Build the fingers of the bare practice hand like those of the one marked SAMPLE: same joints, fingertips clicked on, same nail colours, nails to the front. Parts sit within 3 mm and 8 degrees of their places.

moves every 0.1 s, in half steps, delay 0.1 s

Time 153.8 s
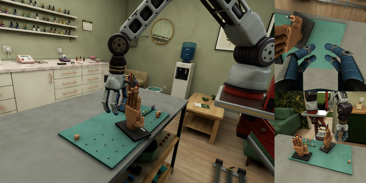C517 R477564387500600500467500406024t518480647i518520647m482520647r482480646e543435402

R424558491498460502500
R420560489498462502500
R414564490500464502500
R416562490500468502500
R426556490500476502500
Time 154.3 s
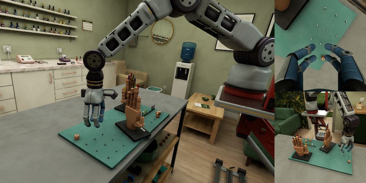C517 R457580384500600500499500400024t518480647i518520647m482520647r482480646e531461400

R445542490500484502500
R461532492
R477520495
R488512497
R494506501
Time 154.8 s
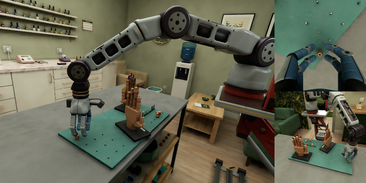C517 R448587383500600500506500400024t518480647i518520647m482520647r482480646e528477399

R498504500
hold
hold
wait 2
R500518502
R500534504498500498500t500502500i500497500m500498500r500501500
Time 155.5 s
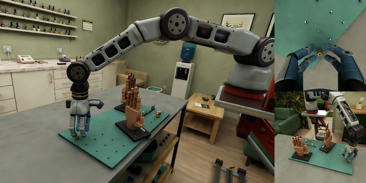C517 R447588383500600500506500400024t518480647i518520647m482520647r482480646e528478399

R500534504t500505500i500495500m500494500r500505500
R500518502500500500500t500505500
R500506500t500501500i500499500m500499500r500502500
R500504500t500504499i500493498m500494498r500505499
Rt500501500i500499500m500498500r500502500
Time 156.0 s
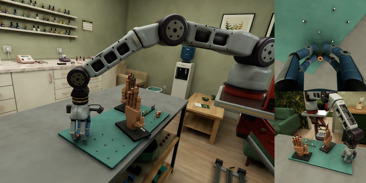C517 R448593383500600500506500400015t518485647i518516647m482516647r482484647e527482400

Rm500498500r500502500
Rr500502500
R500494500i500501500
R500484500m500498499r500503500
R502462500
R504440502m500497499
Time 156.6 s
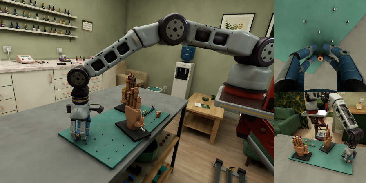C517 R448591383500600500506500400013t518486647i518514647m482516647r482484647e527479400

R523426503500506500500r500503499
R551424508500514500500r500504499
R578428511500526500500r500504498
R588436512500534498500m500496499
R588444512500538498500
